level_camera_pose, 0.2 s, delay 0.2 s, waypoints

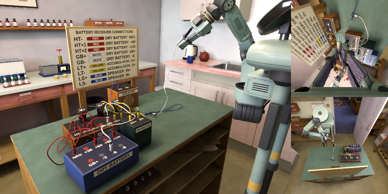R 172 76 947, -68 72 15, 41 54 -74, 10. Base. Camera 482, 0 35 94, 100 -1 0
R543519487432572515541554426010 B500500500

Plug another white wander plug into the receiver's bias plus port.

R550508485419558507507522403000
